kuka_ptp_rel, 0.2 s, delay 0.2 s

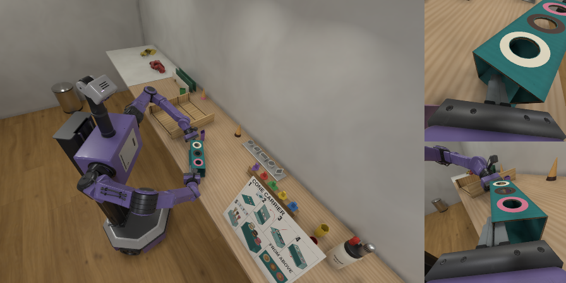R joints 111 22 36 98 -145 55 -155, 458 49 72, -14 96 -25, 99 15 -1, 7. L joints 130 94 28 126 86 32 -33, 465 258 21, 51 -55 -66, -74 -68 -1, 0. Torso joints 663. Base. Camera 565 -686 1065, 0 70 -71, 100 7 7

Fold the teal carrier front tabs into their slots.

R: PTP_REL {A1 -0.25, A2 0.19, A3 0.17, A4 0.23, A5 0.45, A6 -0.92, A7 -0.69}
R: GRIP(0.0)
L: PTP_REL {A1 0.00, A2 0.07, A3 0.02, A4 0.01, A5 -0.01, A6 0.04, A7 -0.06}
